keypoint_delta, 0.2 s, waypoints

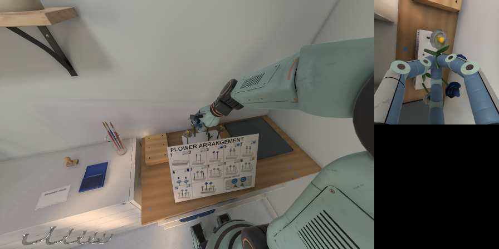R 52 440 409, -39 88 28, 15 -24 96, 0, tips 0 -8 146, 8 4 147, -7 3 146. Base. Camera 1509, 0 72 69, 100 0 0

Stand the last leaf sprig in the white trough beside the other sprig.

R534531512496501490491503482t500506497i487493493m510497494
